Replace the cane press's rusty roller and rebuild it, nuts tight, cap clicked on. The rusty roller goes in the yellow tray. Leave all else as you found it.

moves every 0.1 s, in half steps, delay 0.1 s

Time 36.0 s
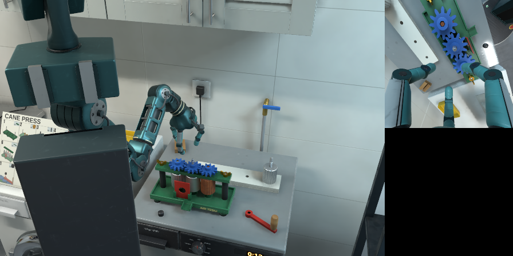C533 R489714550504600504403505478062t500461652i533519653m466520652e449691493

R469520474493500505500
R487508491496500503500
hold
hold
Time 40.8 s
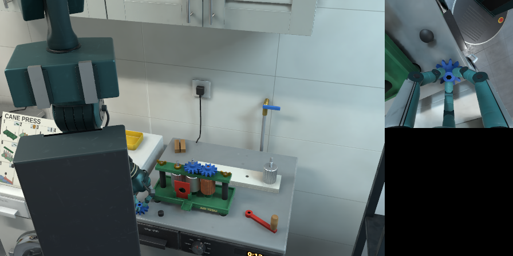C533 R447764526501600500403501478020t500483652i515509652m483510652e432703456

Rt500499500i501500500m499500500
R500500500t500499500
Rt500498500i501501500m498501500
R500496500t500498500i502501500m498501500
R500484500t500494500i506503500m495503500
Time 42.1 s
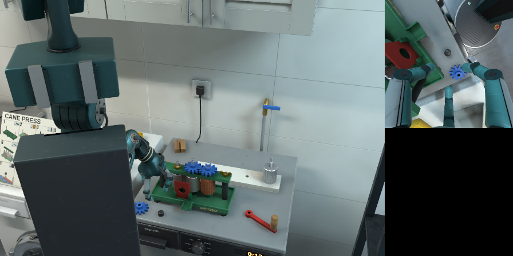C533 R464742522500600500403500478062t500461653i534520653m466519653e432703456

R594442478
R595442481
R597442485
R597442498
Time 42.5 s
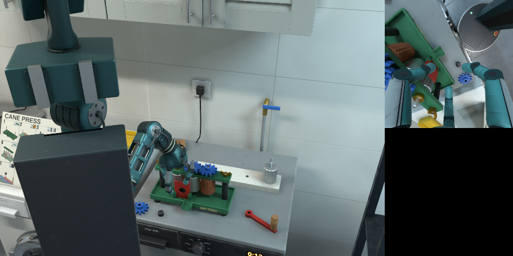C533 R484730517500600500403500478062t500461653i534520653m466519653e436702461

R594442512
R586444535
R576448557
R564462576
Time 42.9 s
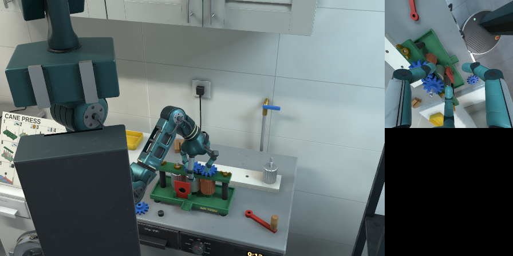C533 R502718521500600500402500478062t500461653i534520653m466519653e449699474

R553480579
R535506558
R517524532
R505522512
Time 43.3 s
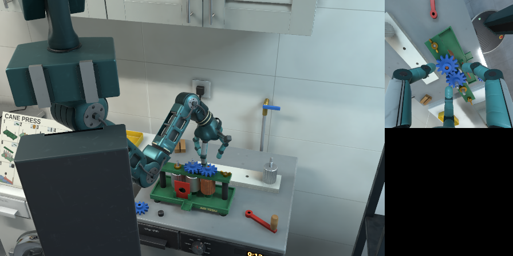C533 R512716535500600499403500478062t500461653i534520653m466519653e459691486

R499510502
hold
hold
hold
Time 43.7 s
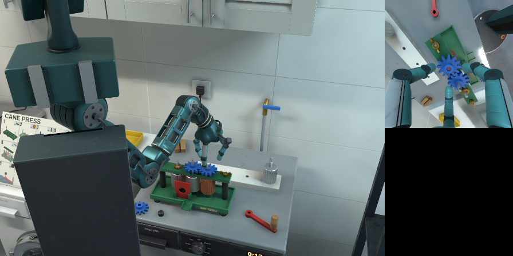C533 R512718536500600500403500478062t500461653i534520653m466519653e458691486

hold
hold
hold
hold
R499518502t500503500i497499500m503498500
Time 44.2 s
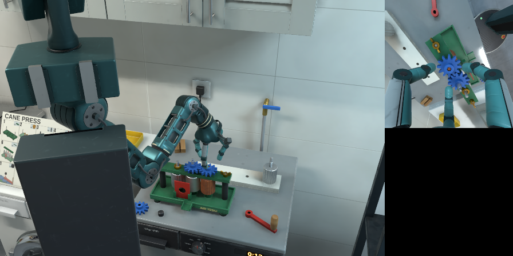C533 R512718536501600500403501478062t500461653i534520653m466519653e458691486

R497536501t500509500i493496500m508496500
R497544501499500502500t500513500i490494500m511494500
R498536499t500513500i489494500m511494500
R500522500t500513500i489494500m511494500
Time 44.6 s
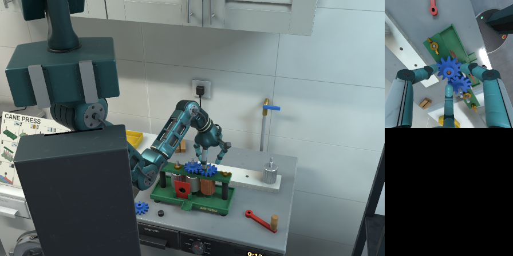C533 R512724536500600500403500478048t500469653i529517653m472516653e457693485

Rt500513500i489494500m511494500
Rt500506500i489494500m510494500
Rt500501500i495497500m505497500
Rt500506497i495497497m505497497
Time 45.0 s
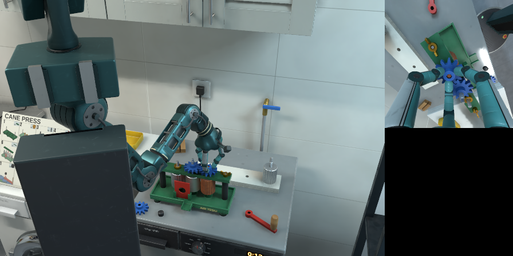C533 R512726536500600500402500478023t500481654i518510653m483510654e457693484

Rt500513494i488493492m513493492
R501502498t500519491i481489488m520488487
Rt500519491i479488488m521487487
Ri480488488
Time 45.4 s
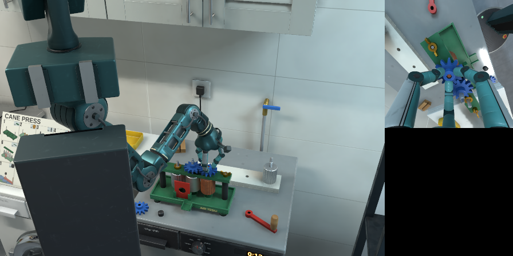C533 R512726536500600500402500478021t500482653i517510652m484509653e457693484

hold
R498498499
R498484499
R501466498
R503454495500502500500
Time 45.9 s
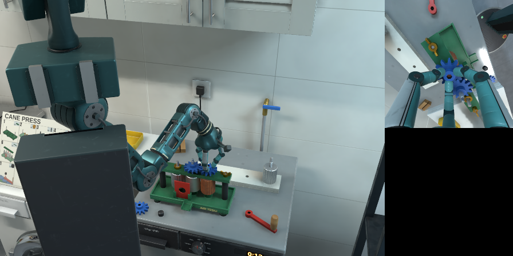C533 R512725536500600500402500478020t500483653i517510652m484509653e457693484

R509454487500504500500
R529464463500508500500
R553480440500512500500
R569500424500518500500
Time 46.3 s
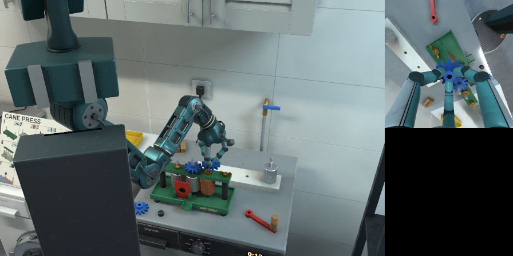C533 R516717531500600500402500482020t500483653i517510652m484509653e460691485

R575514418500522500500
R572530414500526500500
R569542419498526499500
R559562430498526499500
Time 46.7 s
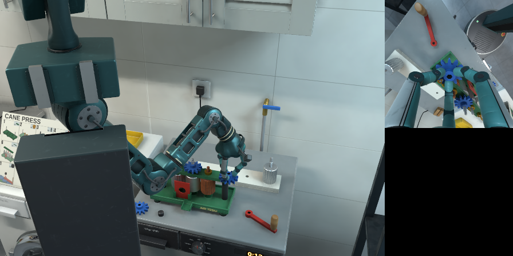C533 R531721514500600500400500498020t500483653i517510652m484509653e465692479

R549578443498526499500
R536596458501528498500
R524606472501526498500
R509616487499524497500
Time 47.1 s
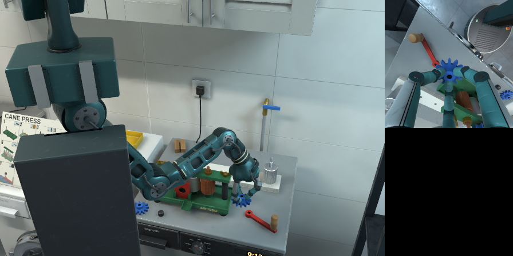C533 R541740503499600500402499519020t500483653i517510652m484509653e467692473

R502614496498520499500
R499596502499514497500
R499572502501508498500
R497548501
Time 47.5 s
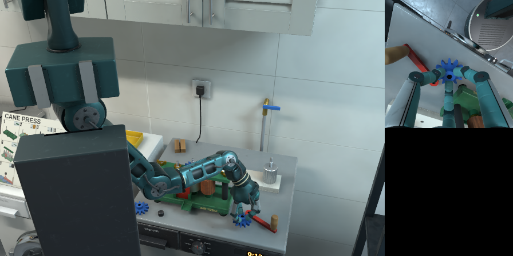C533 R541760502499600500404500529020t500483653i517510652m484509653e469692474

R500532500
R500516500
hold
hold
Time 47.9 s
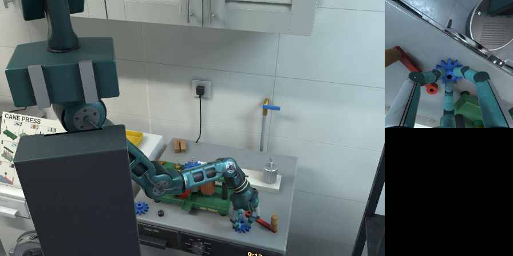C533 R541764502500600500404500530020t500483652i517510652m484509653e469691475

Rt500508496i489494494m511494494
R500500500t500501500i499500500m501500500
Rt500499500i501500500m499500500
R500498500t500499500i501501500m499501500
Rt500498500i501501500m499501500
R500494500t500498499i502501499m498501499
R500482500t500491499i507504499m493504499
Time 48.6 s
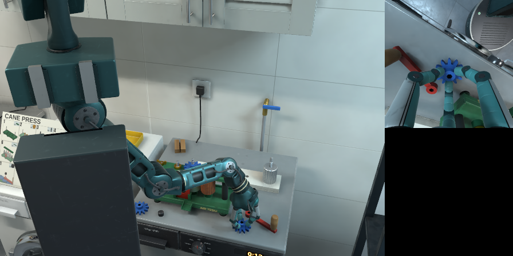C533 R541764502500600500404500530025t500480653i519511653m482510653e469691475

R500466500t500486500i511506500m489506500
R499442502500498500500t500483500i514508500m486508500
R497420501500494500500m489506500
R497404501500488500500
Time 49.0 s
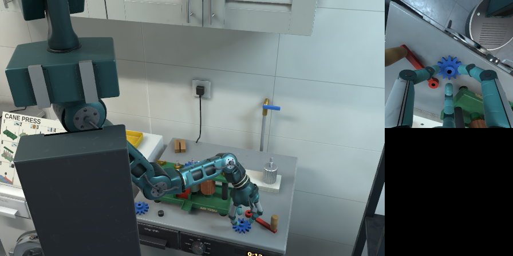C533 R541757502500600500404500529049t500467653i528516653m473516653e468692474

R496396503499484502500i502501500
R489394512499482502500
R479398523500482500500
R463410534500480500500
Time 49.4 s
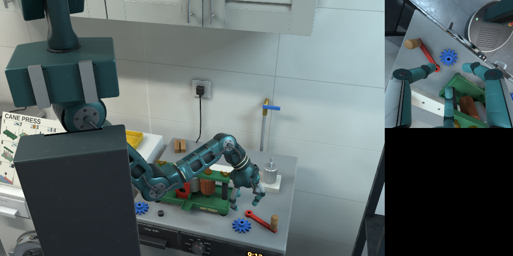C533 R540736503500600500402500519062t500461652i534520652m466520652e467692474

R447422546499478502500
R434440558499478502500
R426456565499478502500
R421470569499478502500
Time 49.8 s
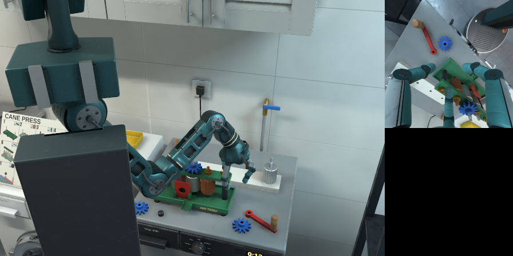C533 R530720512501600500400501505062t500461652i534520652m466520652e465692477

R421476571499478502500
R420480572501480503500
R420484572502482501500
R421492571500484500500
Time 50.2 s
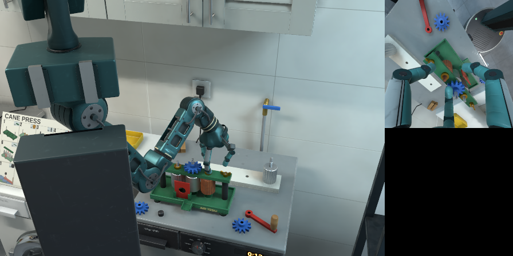C533 R514715526500600499401500489062t500461652i534520652m466520652e459693483

R425502566500486500500
R445518550501490503500
R468528530501494503500
R487524511
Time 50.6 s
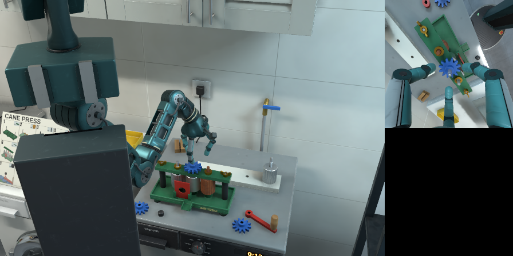C533 R499716540500600499402500479062t500461652i534520652m466520652e452693488

R496508503500498500500
hold
hold
hold
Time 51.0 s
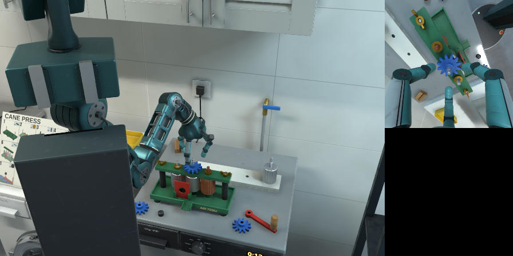C533 R498718540500600499402500478062t500461652i534520652m466520652e452693488

hold
hold
hold
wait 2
R500500500
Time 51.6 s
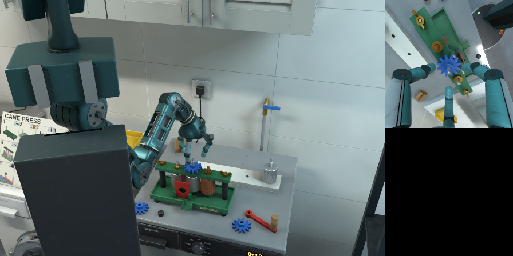C533 R498718540500600499402500478062t500461652i534520652m466520652e452693487

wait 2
R501520498t500505500i495497500m505497500
R499538497t500511500i491495500m509495500
R499546497t500512500i490494500m510494500
R500536500t500512500i490494500m510494500
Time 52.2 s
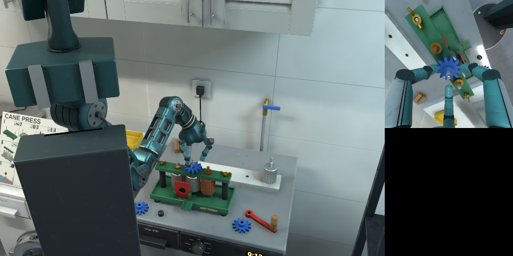C533 R498724540500600499402500478045t500470652i527516652m473516652e451694485

R500522500503500499500t500512500i490494500m510494500
Rt500512500i490494500m510494500
Rt500507500i490494500m510494500
Rt500505498i493496497m507496497
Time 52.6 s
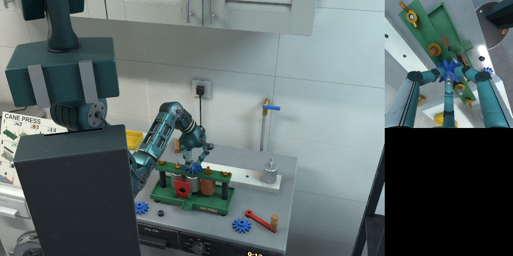C533 R498726540500600500402500478023t500482653i517510653m482510653e450695484

Rt500509494i488493492m513493492
Rt500515491i482490487m519489487
Ri483490489
Rm517490489
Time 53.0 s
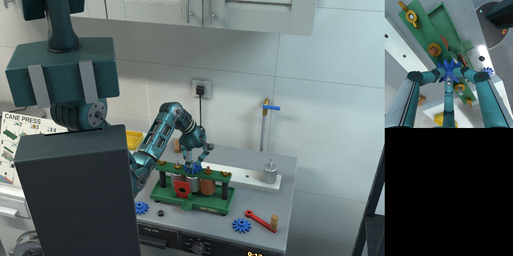C533 R498727540500600500402500478020t500483651i516509651m484509652e450695484

hold
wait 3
R499498502
hold
R497498501
